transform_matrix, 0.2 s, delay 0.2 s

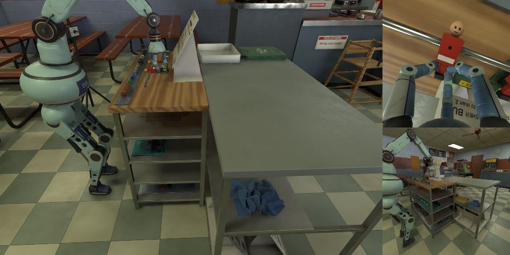R 513 8 910, 5 -10 -99, 20 98 -9, 10, tips 0 -23 146, 10 4 142, -1 5 144. Base. Camera 645 -1222 1332, 3 83 -56, 100 -4 0
matrix: -0.978 0.203 0.052 0.513 0.197 0.975 -0.102 0.008 -0.071 -0.090 -0.993 0.910; gripper: 0.010; thumb: 0.000 -0.023 0.146; index: 0.010 0.004 0.142; middle: -0.001 0.005 0.144
base: 0.000 0.000 0.000

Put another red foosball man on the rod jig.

matrix: -0.979 0.203 0.015 0.513 0.200 0.975 -0.098 0.026 -0.034 -0.093 -0.995 0.909; gripper: 0.000; thumb: 0.000 -0.003 0.136; index: -0.007 -0.004 0.131; middle: 0.018 -0.011 0.126
